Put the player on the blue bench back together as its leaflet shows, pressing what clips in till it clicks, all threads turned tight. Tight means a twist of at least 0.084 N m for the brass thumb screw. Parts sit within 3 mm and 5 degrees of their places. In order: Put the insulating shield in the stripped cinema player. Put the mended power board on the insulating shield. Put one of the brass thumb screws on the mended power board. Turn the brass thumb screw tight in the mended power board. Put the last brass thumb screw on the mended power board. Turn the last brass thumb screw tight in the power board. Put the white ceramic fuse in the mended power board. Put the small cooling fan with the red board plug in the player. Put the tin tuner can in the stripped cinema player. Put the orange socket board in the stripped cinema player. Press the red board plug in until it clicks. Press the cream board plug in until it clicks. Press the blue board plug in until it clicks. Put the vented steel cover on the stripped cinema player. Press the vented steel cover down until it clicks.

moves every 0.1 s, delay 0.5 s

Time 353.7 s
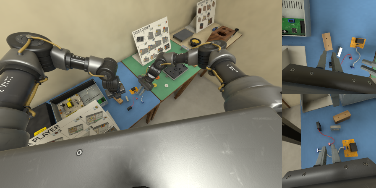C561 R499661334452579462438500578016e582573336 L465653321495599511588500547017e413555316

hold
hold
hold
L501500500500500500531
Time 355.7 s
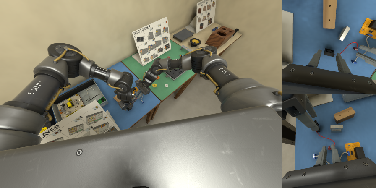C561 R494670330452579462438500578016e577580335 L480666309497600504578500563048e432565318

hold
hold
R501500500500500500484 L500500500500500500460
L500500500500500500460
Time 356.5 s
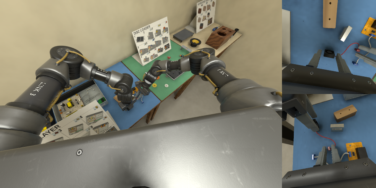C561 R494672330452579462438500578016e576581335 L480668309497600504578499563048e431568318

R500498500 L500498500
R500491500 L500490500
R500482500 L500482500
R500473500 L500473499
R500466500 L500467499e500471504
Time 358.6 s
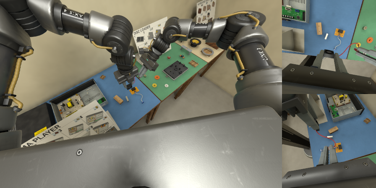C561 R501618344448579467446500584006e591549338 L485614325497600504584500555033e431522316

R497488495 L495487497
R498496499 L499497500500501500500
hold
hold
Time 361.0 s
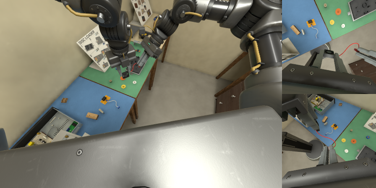C561 R500596344445579472455500589006e592537338 L482593327498600504589500546033e425502305

L499500499 B500500431
B500500439
B500500445
R498500499 B500500453
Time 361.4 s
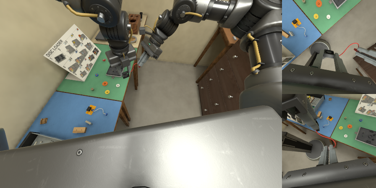C561 R500596344445578472455500589006e595537335 L482593327498600504589500546033e428502307

B500500460
L498500500 B500500469
B500500477
B500500487
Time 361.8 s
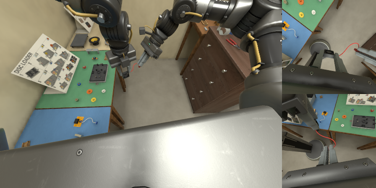C561 R500596344445578472455500589006e593537337 L482593327498600505589500546033e426502306

R498500500 L498500499 B499500495
B493500500
B482500501
B470500500
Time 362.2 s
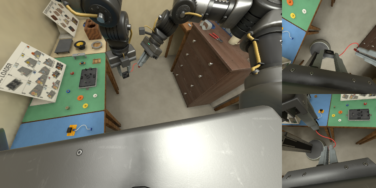C561 R500596344445578472455500589006e594537336 L482593327498600505589500546033e427502307

B459500500
B450500500
R501497495 B443500500
B438500499
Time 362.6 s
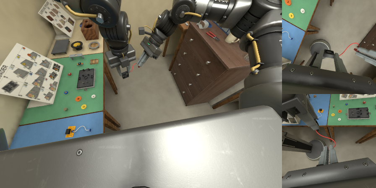C561 R500597344445578472455501589006e595537335 L482593327498600504589500546033e428502307

B436500499
B435500499
B436500499
B441500499
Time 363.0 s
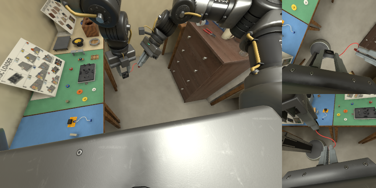C561 R500596344445579472455501589006e594537339 L482593327498600504589500546033e427502310

B445500500
B454500500
R499502503500499500500 B462500500
B474500500
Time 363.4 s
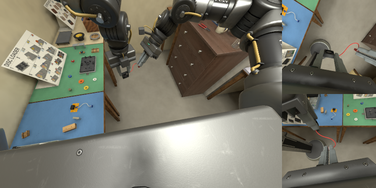C561 R500596344445579472455500589006e595537339 L482593327498600505589500546033e427502310

B486500500
L500501504499500500500 B496500501
B500500505
B501500513
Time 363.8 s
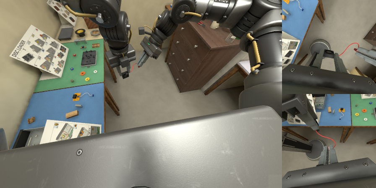C561 R500596345445579472455500589006e595537339 L482593327498600505589500546033e427503310

B500500521
R498498498 L498499497 B500500528
B500500535
B500500542
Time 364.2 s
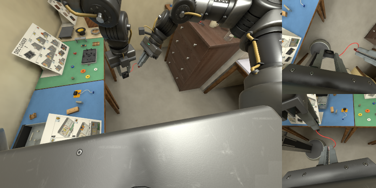C561 R500596344445579472454500589006e595537336 L482593327498600504589500546033e428502308

R499501501 B500500547
B500500553
L499500500 B500500559
B500500565
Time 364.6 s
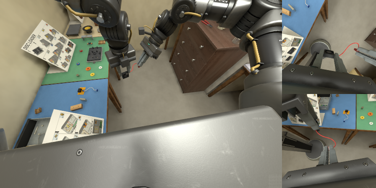C561 R500596345445579472454500589006e596537335 L482593327498600504589500546033e429502308

R498499498 B500500568
B500500572
B500500577
B500500578
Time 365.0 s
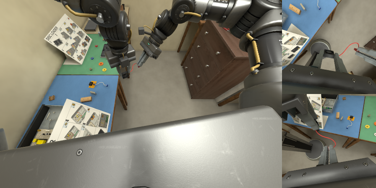C561 R500596344445578472454500589006e597537333 L482593327498600504589500546033e429502309

L499499499 B500500580
B500500583
R499499499 B500500584
L499500499 B500500583
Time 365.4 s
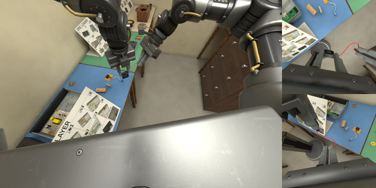C561 R500596344445579472454500589006e598537333 L482593327498600504589500546033e430502309

B500500584
B500500583
B500500580
B500500580
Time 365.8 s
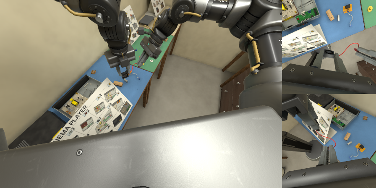C561 R499596344445579472454500589006e598537333 L482593327498600504589500546033e430502309

B500500576
B500500572
B500500568
B500500563
